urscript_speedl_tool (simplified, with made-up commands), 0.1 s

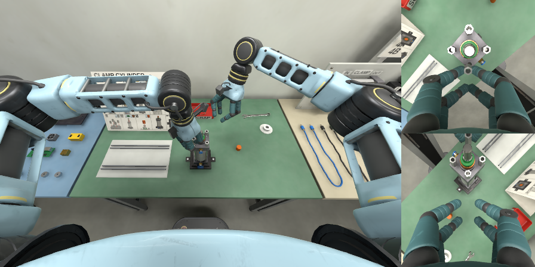R 81 390 366, -25 94 -24, -70 0 71, 23, tips 19 -19 131, 19 19 131, -19 19 131, -19 -19 131. L -38 403 251, 6 100 6, 70 0 -72, 7, tips 19 12 131, 19 -12 130, -19 -5 128, -19 7 128. Base. Head 0 54. Camera 619, 0 81 58, 100 0 0

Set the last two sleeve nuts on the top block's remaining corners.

right: speedl(in_tool([0.000, 0.000, 0.000, 0.00, 0.00, 0.00]), a=5)
right: rq_move(203)
right: set_thumb([0.000, 0.000, 0.000])
right: set_index([0.000, 0.000, 0.000])
right: set_middle([0.000, 0.000, 0.000])
right: set_ring([0.000, 0.000, 0.000])
left: speedl(in_tool([-0.002, 0.001, 0.032, 0.00, 0.00, 0.00]), a=5)
left: rq_move(255)
left: set_thumb([0.000, 0.000, 0.000])
left: set_index([0.000, 0.000, 0.000])
left: set_middle([0.000, 0.000, 0.000])
left: set_ring([0.000, 0.000, 0.000])
set_base([0.000, 0.000, 0.00])
set_head([0.00, 0.00])
